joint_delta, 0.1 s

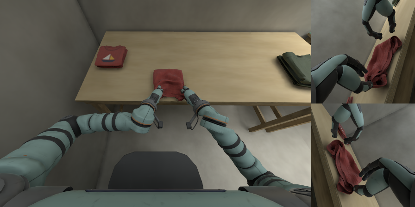R joints 9 31 -24 139 13 -66 35, 451 -145 62, 60 0 -80, 72 45 53, 22, tips 13 22 104, 17 57 105, 3 56 105. L joints 48 29 -66 126 9 -98 84, 455 -9 60, 60 -1 -80, -71 46 -54, 22, tips 13 -22 104, 18 -57 105, 3 -57 105. Torso joints 193. Base. Head 0 50. Camera 162 0 496, 49 0 -87, 0 -100 0

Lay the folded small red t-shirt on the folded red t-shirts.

R544494525518603394516499t500500500i500500500 L508485550517590458471499t500500500i500499500m500499500
